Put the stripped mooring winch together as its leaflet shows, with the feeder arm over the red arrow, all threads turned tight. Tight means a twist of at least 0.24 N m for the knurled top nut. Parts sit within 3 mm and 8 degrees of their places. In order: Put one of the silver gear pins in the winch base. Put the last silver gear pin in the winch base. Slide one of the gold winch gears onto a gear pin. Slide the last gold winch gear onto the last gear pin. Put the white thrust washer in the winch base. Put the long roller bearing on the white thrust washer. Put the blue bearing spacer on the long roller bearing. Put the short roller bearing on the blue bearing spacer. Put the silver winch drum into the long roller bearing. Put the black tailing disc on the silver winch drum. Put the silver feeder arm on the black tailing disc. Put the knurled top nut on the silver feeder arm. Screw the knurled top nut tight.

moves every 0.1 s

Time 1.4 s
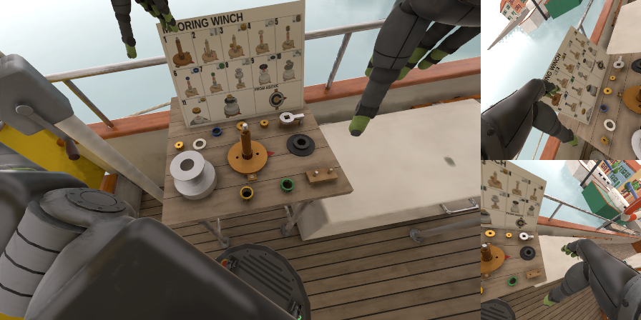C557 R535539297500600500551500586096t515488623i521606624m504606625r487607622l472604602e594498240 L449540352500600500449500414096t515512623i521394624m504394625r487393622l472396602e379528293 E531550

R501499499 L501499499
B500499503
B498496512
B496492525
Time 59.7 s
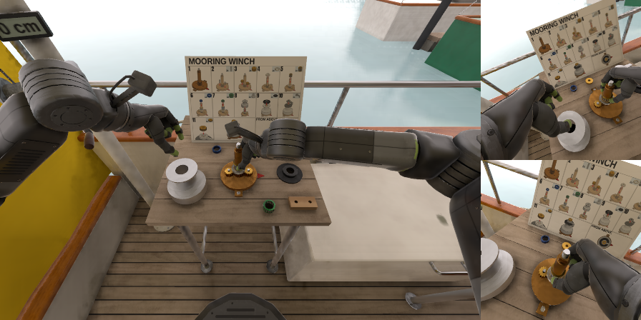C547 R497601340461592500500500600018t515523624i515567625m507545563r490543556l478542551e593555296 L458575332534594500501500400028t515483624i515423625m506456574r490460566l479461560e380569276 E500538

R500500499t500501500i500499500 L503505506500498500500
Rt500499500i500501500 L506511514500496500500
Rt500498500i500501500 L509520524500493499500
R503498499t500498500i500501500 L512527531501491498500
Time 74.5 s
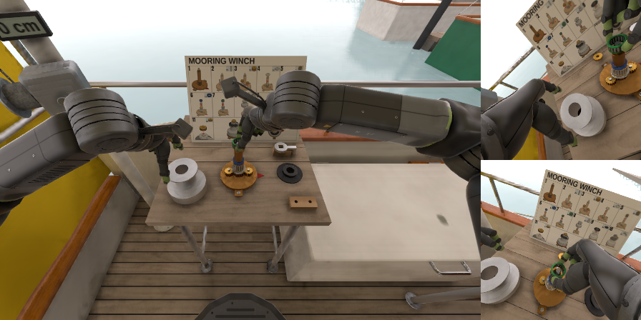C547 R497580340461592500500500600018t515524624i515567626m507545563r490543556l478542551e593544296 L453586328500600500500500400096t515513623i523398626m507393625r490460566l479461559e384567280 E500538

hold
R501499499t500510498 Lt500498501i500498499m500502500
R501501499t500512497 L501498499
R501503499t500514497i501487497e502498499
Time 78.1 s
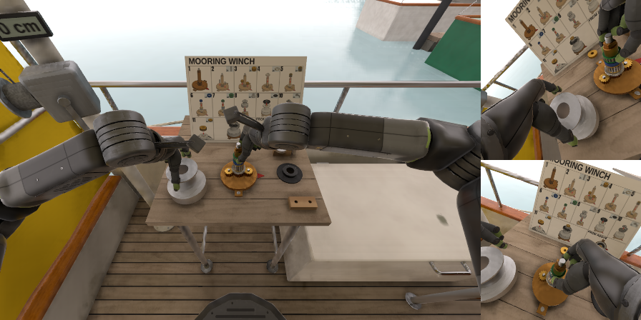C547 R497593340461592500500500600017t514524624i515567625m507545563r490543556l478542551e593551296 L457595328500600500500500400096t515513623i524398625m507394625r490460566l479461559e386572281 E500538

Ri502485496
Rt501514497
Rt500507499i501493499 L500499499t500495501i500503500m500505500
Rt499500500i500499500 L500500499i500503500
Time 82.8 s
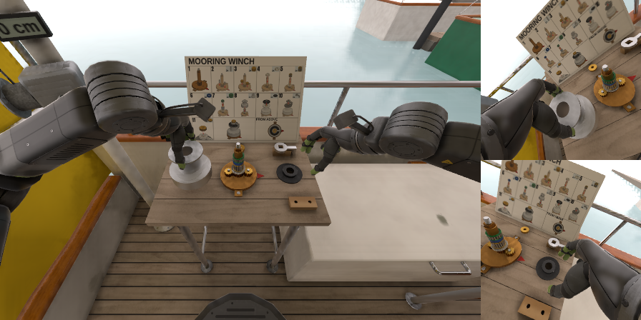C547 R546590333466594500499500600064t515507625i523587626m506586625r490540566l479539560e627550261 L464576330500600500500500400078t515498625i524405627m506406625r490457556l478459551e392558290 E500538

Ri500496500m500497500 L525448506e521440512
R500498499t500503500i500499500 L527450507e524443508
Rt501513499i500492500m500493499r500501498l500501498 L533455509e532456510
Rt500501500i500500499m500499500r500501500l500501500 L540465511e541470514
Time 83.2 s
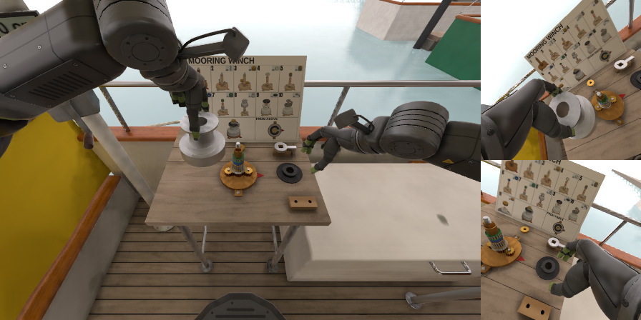C547 R546590333466594500499500600054t515513625i523583626m506582625r490540566l479539559e627550261 L477557334500600500500500400078t515498625i524405627m506406625r490457556l478459551e403535294 E500538

Rt500497500i500500499 L545480513e546483516
Ri500502500r500500501 L542496512e540494514
L532506509e529501510
L518518504e516508507
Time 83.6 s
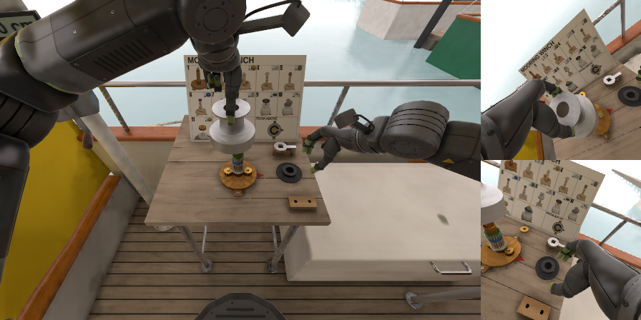C548 R546590332465594500499500600057t515511625i523583625m506582625r490541566l478540560e626550261 L494554339500600499500499400078t515498625i524405627m506406625r490457556l478459551e419531300 E500538

L506530501e502517505
L500533499e497520504
L498524499e496513502
L499512499t500455493i497517501m501527495e499506501
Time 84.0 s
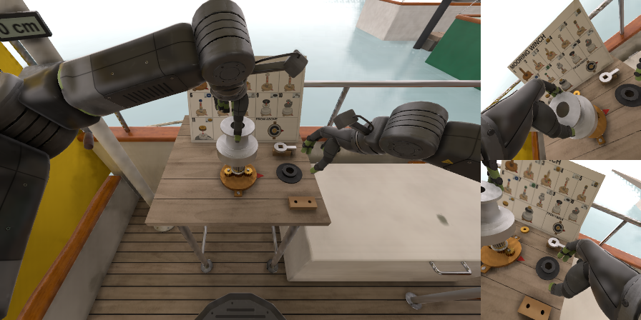C547 R546590333466594500499500600057t515511625i523582626m506582625r490541566l478540560e627550261 L496567340500600500500500400078t515498625i524405627m506406625r490457556l478459551e420537302 E500538

Le499502500
hold
hold
hold
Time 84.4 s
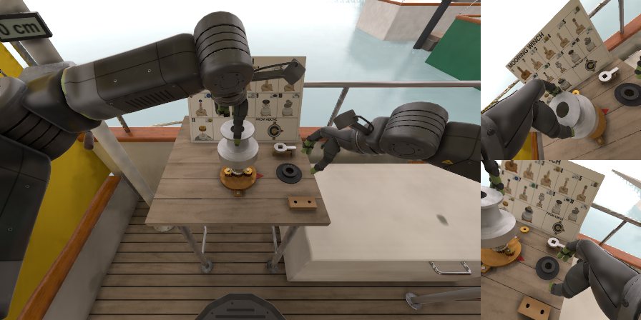C547 R546590333465594500499500600057t515511625i523582626m506582625r490541566l478540560e627550261 L496569340500600500500500400078t514498625i524405627m507406625r490457556l478459551e419538302 E500538

hold
Lt503455494i497517502
L498496499
hold
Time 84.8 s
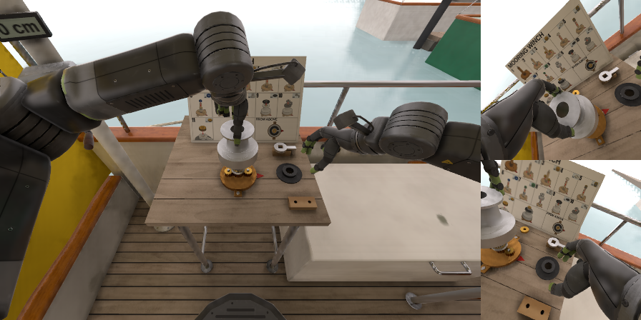C547 R546590333465594500499500600057t515511625i523582626m506582625r490541566l478540560e627550261 L496569340500600500500500400078t514498625i523405627m507406625r490457556l478459551e419538302 E500538

hold
hold
hold
L499498498
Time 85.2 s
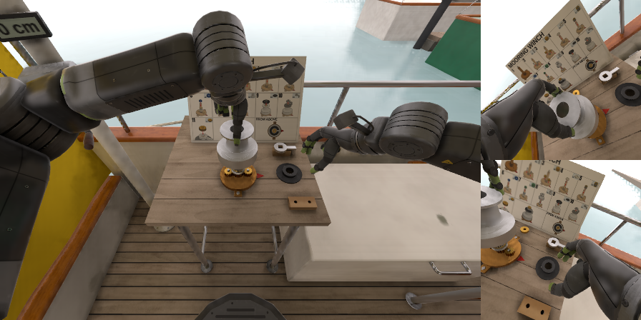C547 R546590333465594500499500600057t515511625i523582626m506582625r490541566l478540560e627550261 L496569340500600500500500400078t515498625i523405627m507406625r490457556l478459551e419538302 E500538

L499499498
L499501498
L499502499
L499502499
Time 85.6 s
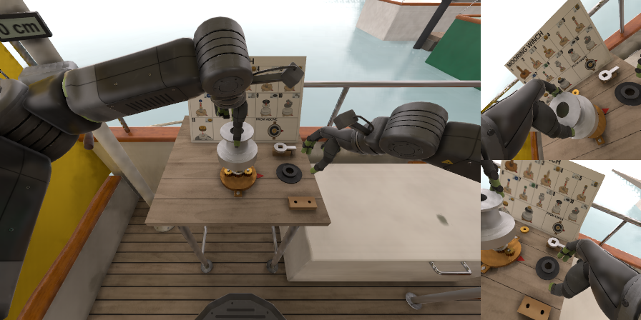C547 R546590333465594500499500600057t515511625i523582626m506582625r490541566l478540560e627550261 L496570340500600500500500400078t515498625i523405627m507406625r490457556l478459551e419539302 E500538

L499502498
L499502498
L500502498501500499500
L500501499
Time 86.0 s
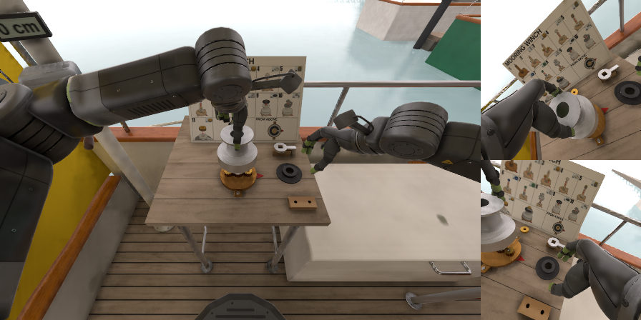C547 R546590333465594500499500600057t515511625i523582626m506582625r490541566l478540560e627550261 L496573340501600500500500400078t515498625i523405627m507406625r490457556l478459551e418541302 E500538

L499502498
L499502498
L499502498
L499502499
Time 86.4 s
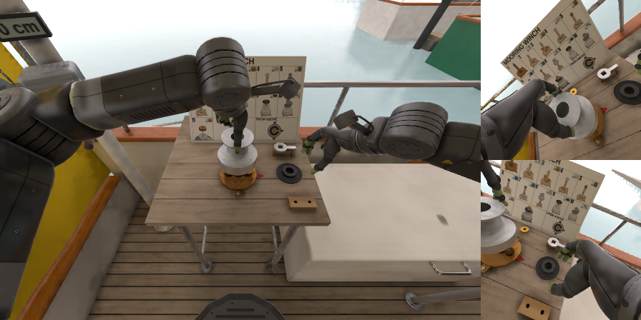C547 R546590333465594500499500600057t515511625i523582626m506582625r490541566l478540560e627550261 L496575339501600501500501400078t515498625i523405627m507406625r490457556l478459551e418542302 E500538

L499502499
L499502499
L499502499
L499501498
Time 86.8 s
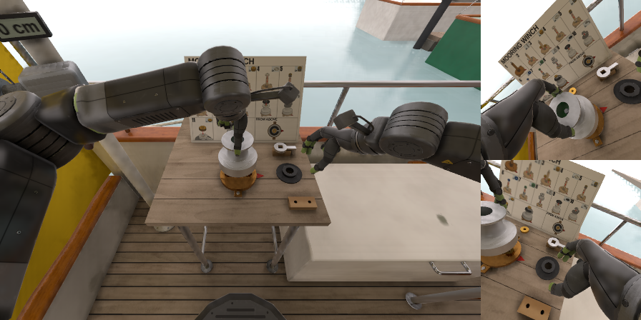C547 R546590333465594500499500600057t515511625i523582626m506582625r490541566l478540560e627550261 L496578340501600501500501400078t515498625i523405627m507406625r490457556l478459551e418543302 E500538

L499500498
hold
hold
hold
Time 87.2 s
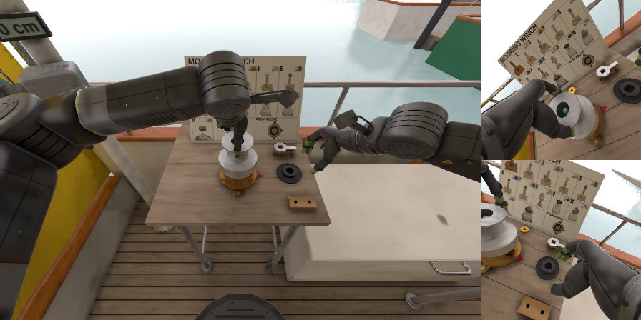C547 R546590333465594500499500600057t515511625i523582626m506582625r490541566l478540560e627550261 L496579339501600501500501400078t515498625i523405627m507406625r490457556l478459551e418544302 E500538

L499503499
L499511499
L499520499e499511501
L499523499e499512501
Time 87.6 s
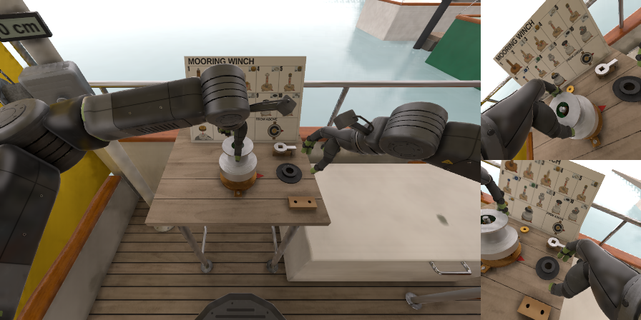C547 R546590333465594500499500600057t515511625i523582626m506582625r490541566l478540560e627550261 L496584339501600501500501400078t515498625i523405627m507406625r490457556l478459551e417547302 E500538

L499519499e498510500
L499509499e499505500
L499502498e499502500
L499499498e500501500
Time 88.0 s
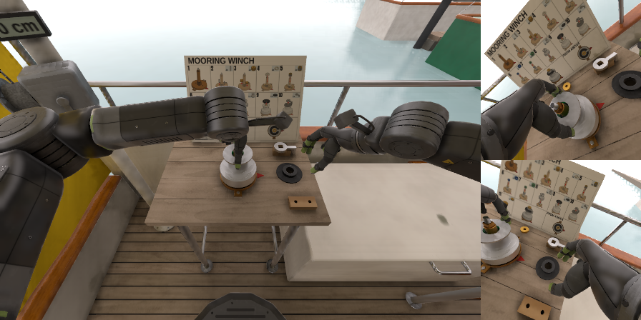C547 R546590332466594500499500600057t515511625i523582626m506582625r490541566l478540560e627550261 L496591339501600501500501400078t515498625i523405627m507406625r490457556l478459551e417550302 E500538

Le500499500
hold
L499499499t502466498i498512502m500521498
Lt500488501i499504501m500507500
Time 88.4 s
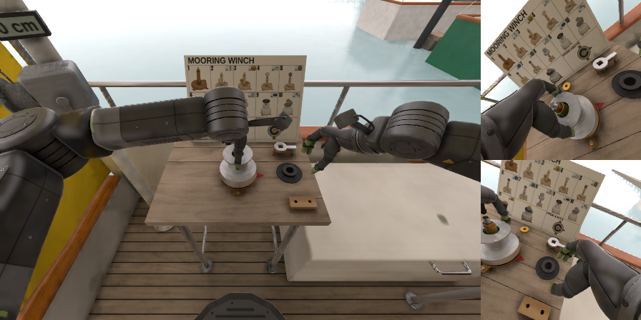C547 R546590333465594500499500600057t515511625i523582626m506582625r490541566l478540560e627550261 L496591339501600501500501400078t515499625i523405627m507406625r490457556l478459551e417550302 E500538

L499499499t500501500i500499500m500499500
Lt500501500
Lt500501501i500498500m500498500
R499499499 Lt500501501m500498500
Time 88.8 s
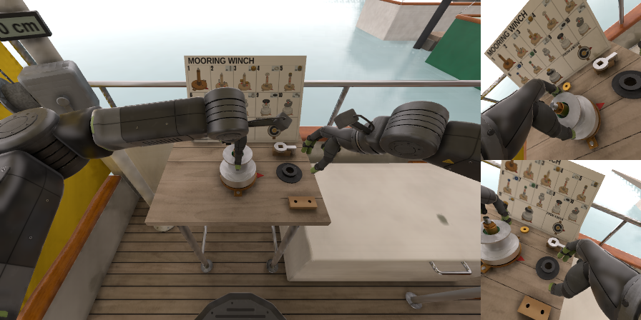C547 R546590333465594500499500600057t515511625i523582626m506582625r490541566l478540560e627550261 L496591340501600501500501400084t515502625i523403627m506404625r490457556l478459551e417550303 E500538

Lt500505499i500498499m500492500r500501501l500501501
Lt500509498i500495499m500490500r500501502l501502503
R499499499500500499500 L498499499i500494499r500502506l500502505
R498501501500500498500 L493497499i501494499r500501504
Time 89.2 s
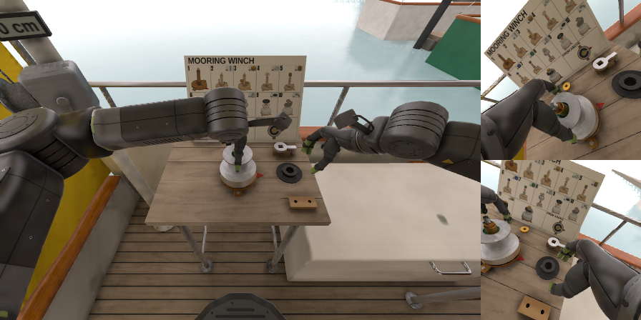C547 R546590333466594500499500600057t515511625i523582626m506582625r490541566l478540560e627550261 L496591340501600501500501400096t515509624i523399626m507395626r490458557l479460553e417550303 E500538

R497503503500500496500 L484495498500500499500r500501507l500500502
R495508506500500493500 L470494497500500497500r500501505l501500502
R493513509500500490500 L457495495500500495500i500498500r500501503e455502480
R490518512500500487500 L447496493500500491500r500500502e442506469
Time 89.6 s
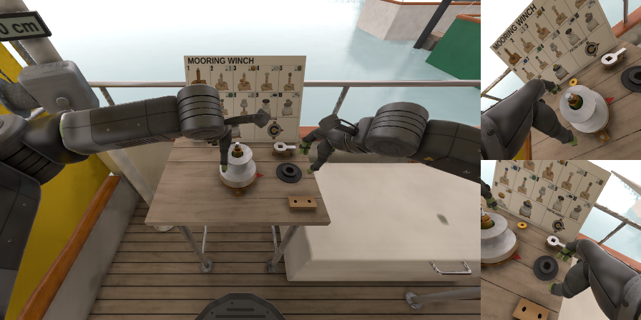C547 R545593335473596500499500600057t515511625i523582626m506582625r490541566l478540560e623550267 L487589339504600501500501400096t515511623i524395624m507394626r490460565l479461557e404551297 E500538

R490519514501500485500 L443498491500500488500t501501500r500500501l500500502e438510459
R492519513501500485500 L442501490500500488500e440513451
R493516511500500487500 L443501489499500488500l500500502e445511445
R495511507500500491500 L446501490499500488500e454508443
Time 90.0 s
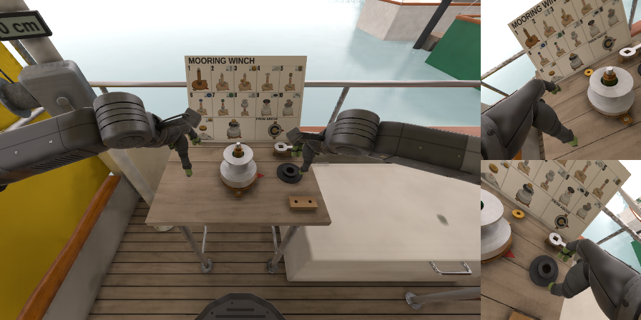C547 R542602341495600500499500600057t515511625i523582626m506582625r490541566l478540560e615550278 L462589335522598501501501400096t515513623i524396625m506394626r490460566l479461559e379555277 E500538

R497507504501500495500 L452501491500500489500e463504445
R500502502501500498500 L464500493500500492500
L478500495500500495500
L491500498
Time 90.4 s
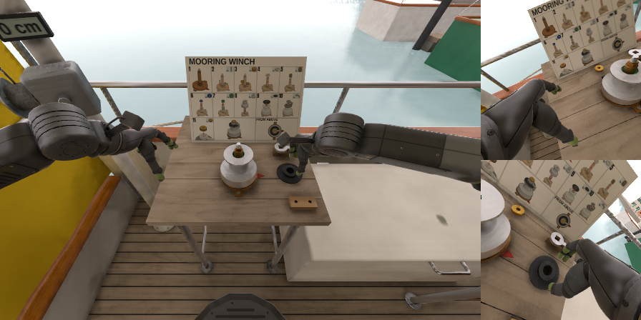C547 R542605343500600500499500600057t515511625i523582626m506582625r490541566l478540560e613551281 L446590332534594501500501400096t515513623i524396625m506394626r490460566l479461559e368557259 E500538

hold
L500499500
hold
hold
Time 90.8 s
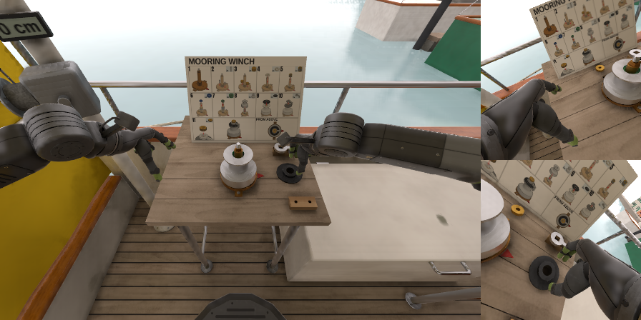C547 R542605343500600500499500600057t515511625i523582626m506582625r490541566l478540560e613551281 L445590332534594501501500400096t515513623i524396625m506394626r490460566l479461559e367557258 E500538

hold
L502499499
hold
R501499499
hold
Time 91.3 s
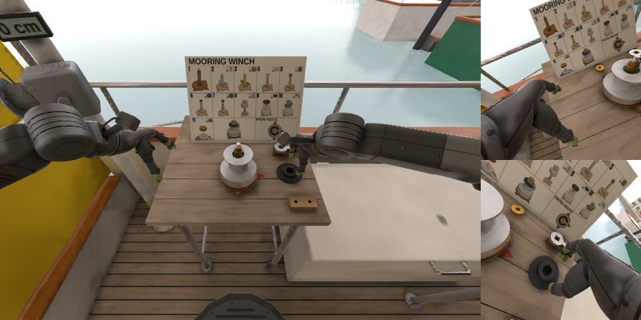C547 R542605343500600500499500600057t515511625i523582626m506582625r490541566l478540560e613551281 L446590332534594501501500400096t515513623i524396625m506394626r490460566l479461559e368557259 E500538

hold
hold
R498502499
R496507499
R494513500
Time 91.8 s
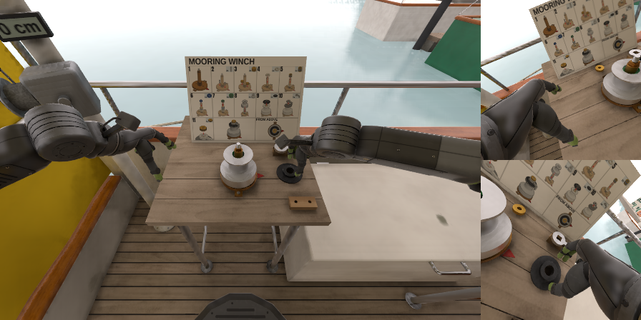C547 R541607343500600500499500600057t515511625i523582626m506582625r490541566l478540560e613551282 L446590332534594501501500400096t515513623i524396625m506394626r490460566l479461559e368557259 E500538

R493516500
R494515499
R497510499
R499505499
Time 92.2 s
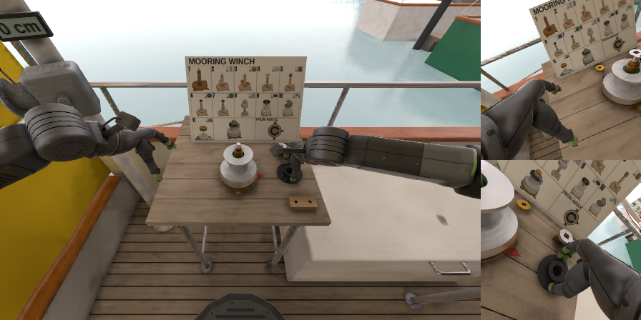C547 R539613343500600500499500600057t515511625i523582626m506582625r490541566l478540560e611554284 L446590332534594501501500400096t515513623i524396625m506394626r490460566l479461559e368557259 E500538

hold
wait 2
Rt500506500i500495500m500495500
R501500499t500511500i500490500
Rt500505500i500495500m500495500
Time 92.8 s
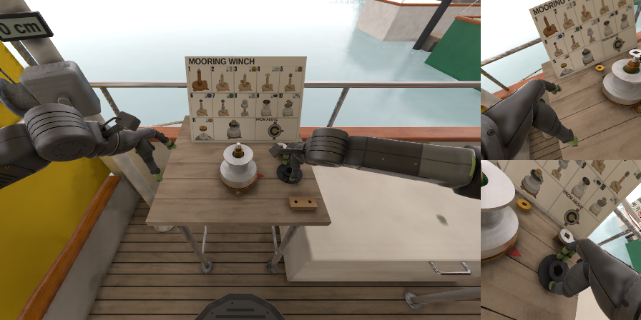C547 R539613343500600500499500600048t515515625i523578626m506579626r490541566l478540560e611555284 L446590332534594501501500400096t515513623i524396625m506394626r490460566l479461559e368557259 E500538

Rt500504500i500495500m500495500
Rt500500499i500499500m500499500
Rt501517497i499491499m500493498r500500498l501500499
Rt503533490i499484496m500486495r500500497l501500497
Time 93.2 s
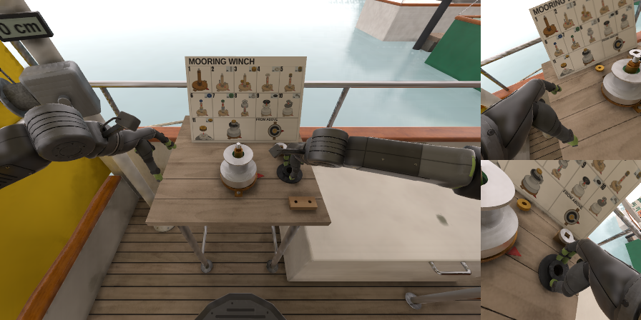C547 R539613343500600500499500600043t515518624i524575626m506576625r490541566l479540560e611555284 L446590332534594501501500400096t515513623i524396625m506394626r490460566l479461559e368557259 E500538

R500498499t504540487i498480495m500482494
R499492499t503534489i498481495m500484495r500500497l500500497
R497483499t502532490r500500497
R488472498t502527492i498484496m500487496l500500498
